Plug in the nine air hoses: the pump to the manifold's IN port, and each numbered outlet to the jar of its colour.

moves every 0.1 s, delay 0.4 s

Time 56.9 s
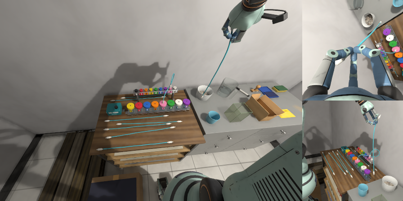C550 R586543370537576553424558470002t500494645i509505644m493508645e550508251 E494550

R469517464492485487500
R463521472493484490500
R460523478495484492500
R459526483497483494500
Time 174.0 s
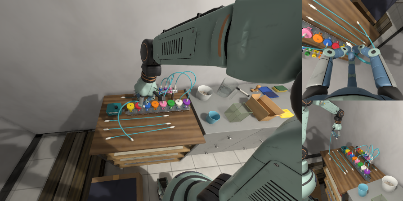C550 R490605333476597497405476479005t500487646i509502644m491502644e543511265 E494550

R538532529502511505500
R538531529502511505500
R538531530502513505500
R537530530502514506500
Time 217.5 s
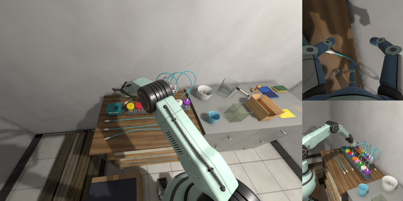C550 R441668411469577556555467577095t500444646i548528647m452527647e503573316 E494550

R497507502m500499500
hold
hold
hold
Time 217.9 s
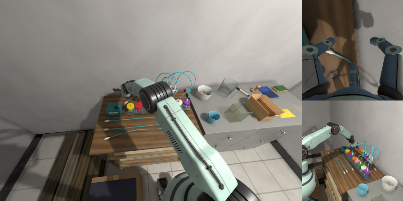C550 R439671412465579551549469582096t500444646i548528647m451529646e503578318 E494550

R501495500t500504500i496498499m505497500
R501489500499502500500t500511500i490495499m511493500
R501486499499505500500t500511500i490494500m511493500
R501488496499508500500t500511500i489494500m511494500
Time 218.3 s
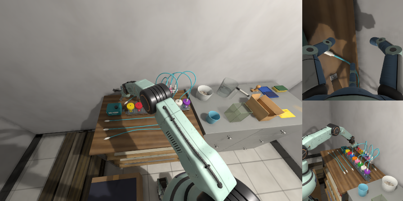C550 R439672412464579551548469582096t500444646i548528647m451528646e503579318 E494550

R501493494499511500500t500511500i490494500m510494500
R502497493498514499500t500511500i490494500m510494500
R503500491498517499500t500512500i490494500m510494500
R504501489498519500500t500512500i490494500m510494500
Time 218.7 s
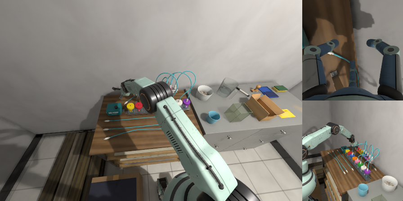C550 R440667412468579552554470579072t500456647i538522646m463522646e503575317 E494550

R505504487498523500500t500512500i490494500m510494500
R506507486497526499500t500505498i494497498m506497498
R505511488497527499500t500518492i477487488m523487488
R505515491498525499500t500506498i493496497m507496497
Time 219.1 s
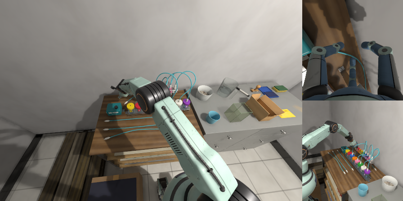C550 R441666408481581556571472564043t500471647i526515646m474515646e500572313 E494550

R504517496498519499500t500518492i479488488m520488488
R502515499498512500500t500498502i501501503m499501503
R501509500499506500500t500490505i511506507m489507507
Rm488508507
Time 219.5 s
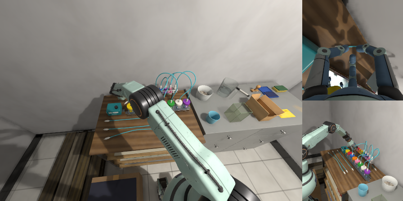C550 R445671403504583555590473534007t500487642i509505640m491505640e494578311 E494550

hold
hold
R500505502t500501500i499500500m499500500
R501511504501501500500t500507498i492496497m507496497
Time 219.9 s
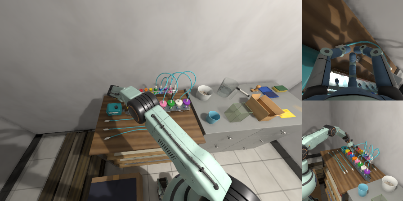C550 R445675403510584553593473524020t500481646i515508645m485509645e492584311 E494550

R501516506501502500500t500503500i498499500m502499500
R501518507t500507497i491495496m509495496
R501518507500501500500t500498501i503501501m498501501
R501516506
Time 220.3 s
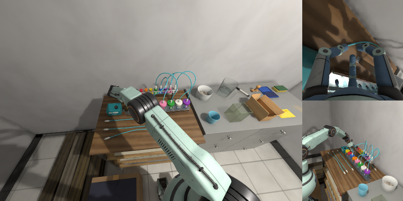C550 R446678404511584554594473523018t500483646i514508645m485509645e491587312 E494550

R500512504m496502503
R500507502
hold
R501505501t500496502m498500501
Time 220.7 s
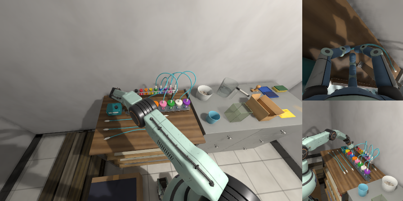C550 R446685406512584553594473521018t500483646i514508645m486508645e491597313 E494550

Rm497500501
Rt500495502
Rt500506502m505496501
Rt500511498m510493495
hold
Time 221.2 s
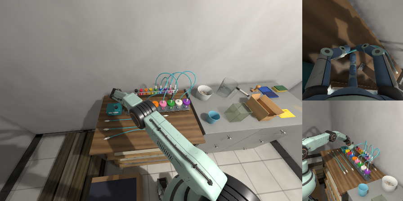C550 R446685407511584554594474521018t500484645i516509646m486509646e491599313 E494550

R502504501t500506498m507494495
Rt500506499m506494496
Rt500507498
Rt500507498
Rt500508498
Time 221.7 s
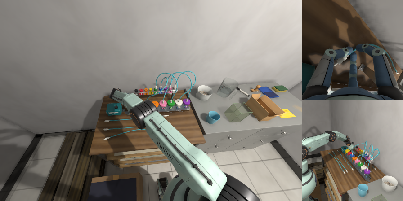C550 R446686407511584554594473521010t500492644i516509646m491508645e491600313 E494550

hold
Rt500508497
Rt500508497
Rt500509497
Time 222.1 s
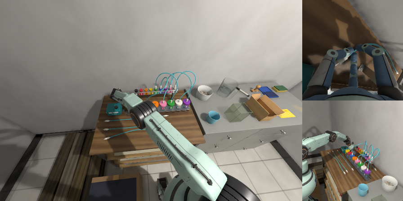C550 R446686407512584554594473521009t500496645i516509646m491510646e491600313 E494550

hold
Rt500509496
Rt500509496
Rt500509496
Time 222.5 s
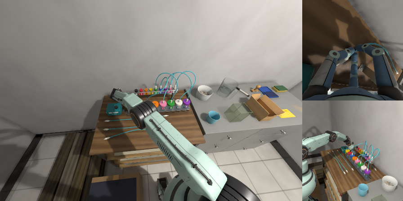C550 R446686407512584554594473521008t500498646i516509646m492512646e491600313 E494550

R500499498t500509496
R500495497t500509496
R499488496t500510496
R499482494
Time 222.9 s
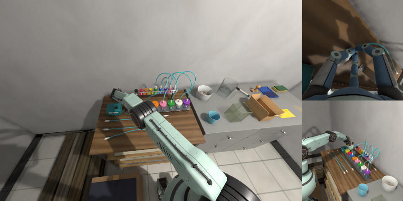C550 R446686407512584554594473521008t500500646i516509646m492514646e491600313 E494550

R499479492
R498475492
R498468493501499501500
R498458493501497502500
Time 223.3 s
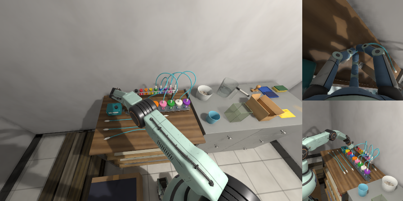C550 R446682405512584554594473521009t500501646i516509646m492515646e491593312 E494550

R499450493501496502500
R499443494502495503500
R499441494502493504500
R499439494501492504500
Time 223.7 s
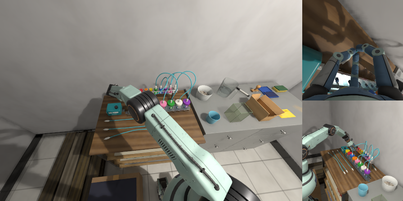C550 R445664402508583555594475524009t500502647i516509646m492515646e493577310 E494550

R499440495501491504500
R499439496501490504500
R500440497501490504500
R500438497502490505500
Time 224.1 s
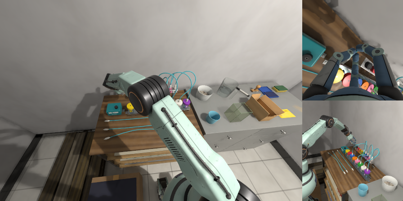C550 R444638399497581558592479533009t500502646i516509646m492515646e499556304 E494550

R500438498502489505500
R500437498502489504500
R500436499503489504500
R500435499504488504500
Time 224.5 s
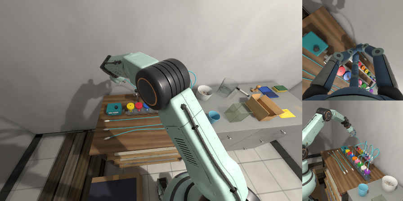C550 R443614398484579559588484545010t500502646i516509646m492515646e508540298 E494550

R500435498504488504500
R501437496504488504500
R502439492504488504500
R502442488504488503500
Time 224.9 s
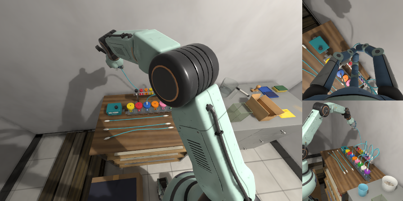C550 R443582397467574558578487561010t500502646i516509646m492515646e516531292 E494550

R502452487504489502500
R502466487503491502500
R501481492502495501500
R500493497
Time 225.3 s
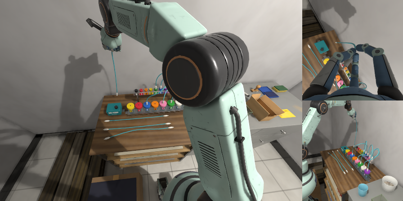C550 R443555393453569556567486573010t500502646i516509646m492515646e521526288 E494550

hold
hold
hold
hold
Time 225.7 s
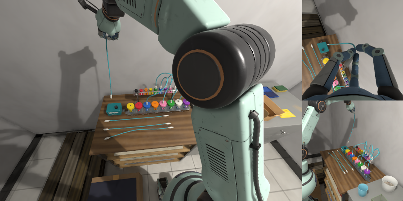C550 R443548390449567554562485577010t500502646i516509646m492515646e524524286 E494550

hold
hold
R502494489501496501500
R503488476502492500500
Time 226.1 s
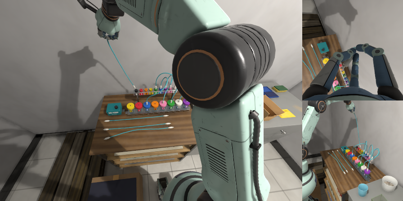C550 R443548390449567554562485577010t500502646i516509646m492515646e524524286 E494550

R506485461504488500500
R506487451504485499500
R507491444504485498500
R508496441503484498500
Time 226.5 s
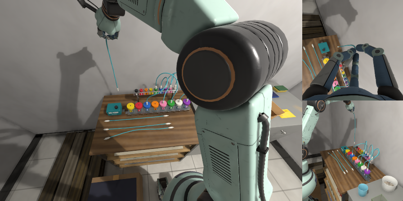C550 R444545385446566552558484580010t500502646i516509646m492515646e527521282 E494550

R508501440502483497500
R509505441502483496500
R510510443501482494500
R511516448501480492500
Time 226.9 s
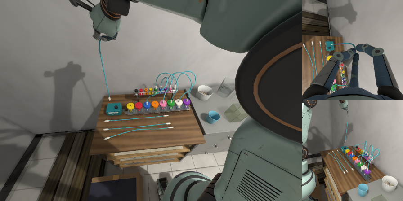C550 R447541358435564542535477591010t500502646i516509646m492515646e539511264 E494550

R513525459500479491500
R517533470499479490500
R522539481498482490500
R525542489498485490500
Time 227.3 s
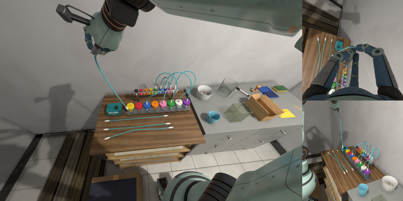C550 R451546336432568528511472595010t500502646i516509646m492515646e549508251 E494550

R528544495498488491500
R530543498498492493500
R531543500498495494500
R531543501499496494500
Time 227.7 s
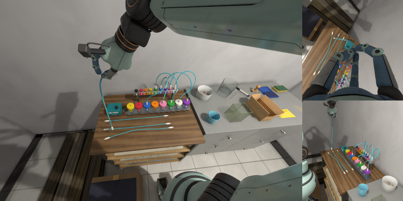C550 R461562325437577509481473594010t500502646i516509646m492515646e551508249 E494550

R532543502499496494500
R533542502499497495500
R532542502499498496500
R532542501499498496500
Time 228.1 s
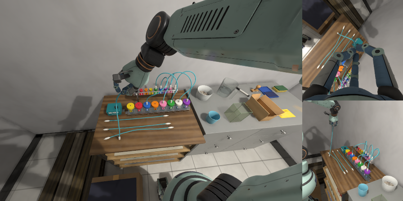C550 R476584325445583501469478592010t500502646i516509646m492515646e550508250 E494550

R532541502499498496500
R533542502499499496500
R533542502499499496500
R533542502499498497500
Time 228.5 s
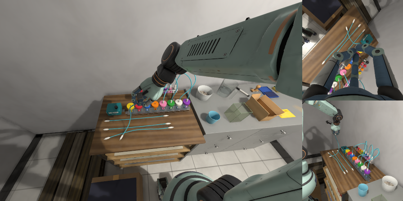C550 R489600326449586498464481592010t500502646i516509646m492515646e549508254 E494550

R532542502500498497500
R532541502500498497500
R533541502
R533541502500499499500
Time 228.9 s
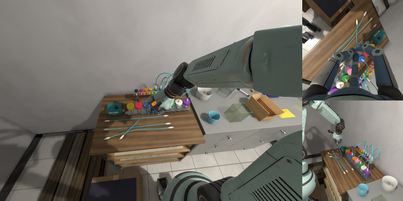C550 R504619326452588495461484591010t500502646i516509646m492515646e548510263 E494550

R533542502500498499500
R532541502
R532540502501498499500
R531537502501498500500
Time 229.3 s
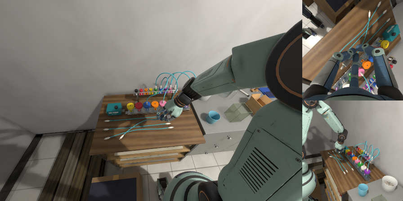C550 R519638327454589493459485590010t500502646i516509646m492515646e549515276 E494550

R527533502502498501500
R524529501502498501500
R523527500502498502500
R521524501503498502500
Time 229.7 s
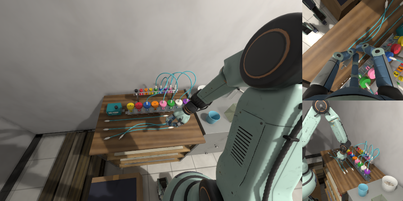C550 R533656328454588492456485588010t500502646i516509646m492515646e556523292 E494550

R521523501504498503500
R521522501504498504500
R522522501504498503500
R522522501503498503500
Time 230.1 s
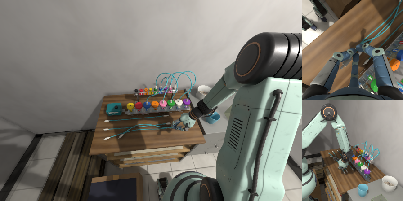C550 R543668328451587494454480586010t500502647i516509646m492515646e564532302 E494550

R521522501
R520520501
R516516501499500500500
R512511501
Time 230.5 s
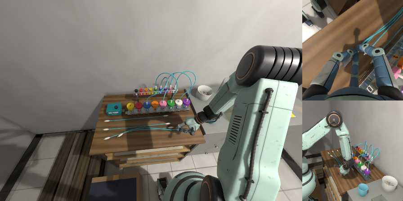C550 R554679329446584497452472583010t500502646i516509646m492515646e574541309 E494550

R507506501
hold
hold
hold
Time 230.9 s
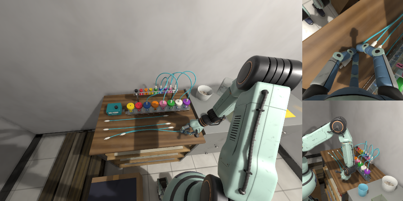C550 R560685329445584496452473584010t500502646i516509646m492515646e581549312 E494550

hold
hold
hold
hold
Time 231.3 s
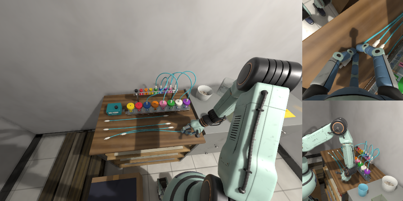C550 R560685329446584496452473584010t500502646i516509646m492515646e581549312 E494550

hold
hold
hold
hold
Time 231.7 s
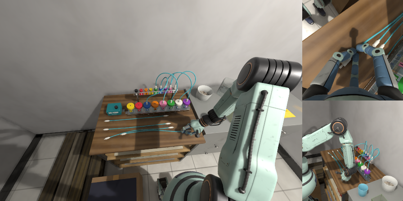C550 R560685329446584496452473584010t500502646i516509646m492515646e581549312 E494550

hold
hold
hold
hold
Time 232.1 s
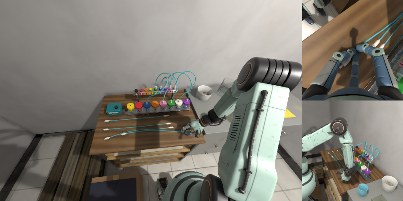C550 R560685329446584496452473584010t500502646i516509646m492515646e581549312 E494550

hold
hold
hold
hold
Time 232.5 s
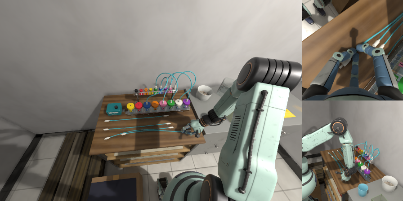C550 R560685329446584496452473584010t500502646i516509646m492515646e581549312 E494550

hold
hold
hold
Rt500492499i497499500m495491500
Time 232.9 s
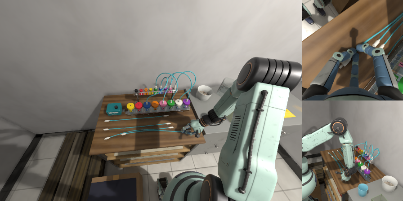C550 R560685329446584496452473584010t500502646i516509646m492515646e581549312 E494550

Rt500471498i502502500m488493500
Rt500470497m487493500
Rt500481499
Rt500491501m492500501
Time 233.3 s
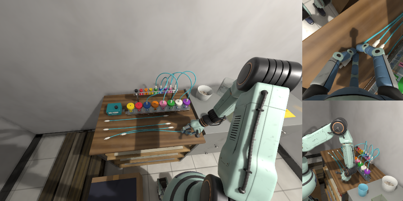C550 R560685329446584496452473584010t500496647i515509646m489513647e581549312 E494550

Rt500506499i488493494m510494495
Rt500522491i471483480m528486481
Rt500535480i460477462m541479462
Rt500530480i469482467m533483466
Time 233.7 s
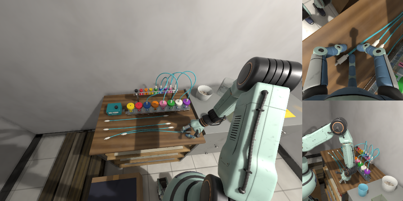C550 R560685330446584496452473584027t500475644i518510646m482508645e581549312 E494550

Rt500489508i514511509m487511509
hold
Rm487511508
R500499500t500496501m487510505
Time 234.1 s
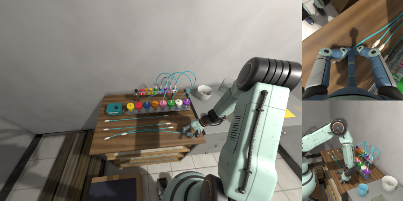C550 R560685329446584496452473584000t500491639i504500638m494499638e581549312 E494550

R501493500t500498500m487509505
R503485501500499499500m486508505
R504478501500497497500t500499500i501500500m492504503
R504474501500493493500m501498500
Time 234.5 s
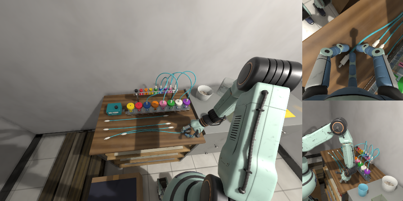C550 R560685329446584496452473584020t500480646i517510646m489507644e581548312 E494550

R500477501500487487500m505497499
R496483501500482482500m505497498
R493490501500479479500
R491493501500478477500
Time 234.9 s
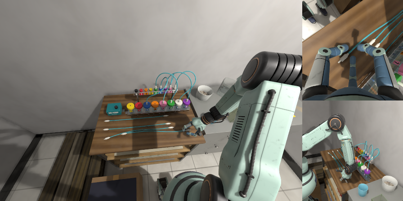C550 R562676330451587493446476581030t500479646i518511647m477514648e577540307 E494550

R491495501501479477500
R490496501501479478500
R490497501500479479500
R491498501500480479500
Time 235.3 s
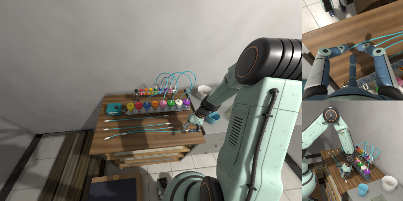C550 R560671330483597484420496560027t500479646i519511647m481511646e561532303 E494550

R491499501501479478500
R491499501501479477500
R492500501501478476500
R493502501501477477500
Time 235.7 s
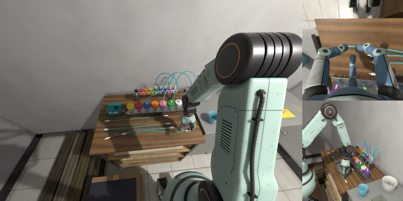C550 R557669330519597485408523533027t500479646i519511647m482511646e547530302 E494550

R495505501501478478500
R498507502501481480500
R502509502501487486500
R504509501501492492500
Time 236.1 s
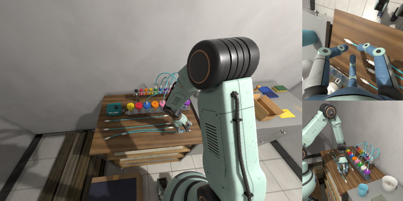C550 R554669331557582502418557499027t500479646i519511647m482511646e532535304 E494550

R503506500
R501502500500499499500
hold
hold
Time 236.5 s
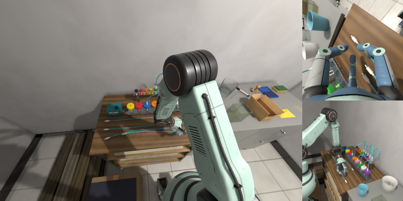C550 R555672332570570514431571487027t500479646i519511647m482511646e522543308 E494550

R507506501500503499500i499499500
R514513502500507499500t500508497i489494495m511494495
R517519503500508499500t500502500i498499500m502498500
R517522503500507499500t500510496i486492493m513492493
